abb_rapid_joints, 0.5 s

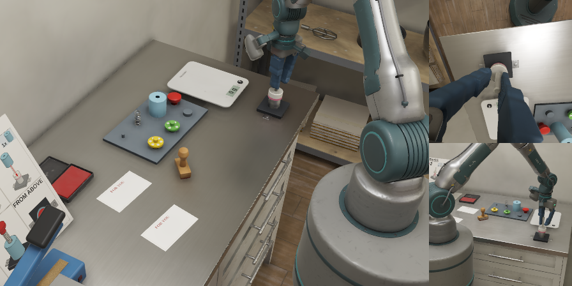R joints 23 41 99 0 40 -23, 555 -221 1008, -1 1 -100, 0 100 1, 19. Torso joints 318. Camera -330 865 1965, 54 -52 -66, -65 -76 7
MoveAbsJ [22.9,41.5,98.9,0.3,39.9,-23.0], vmax, fine, tool0;
g_MoveTo 19.2;
Set_torso [318.1];

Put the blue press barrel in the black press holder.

MoveAbsJ [22.6,40.2,99.2,0.3,40.9,-22.8], vmax, fine, tool0;
g_MoveTo 59.2;
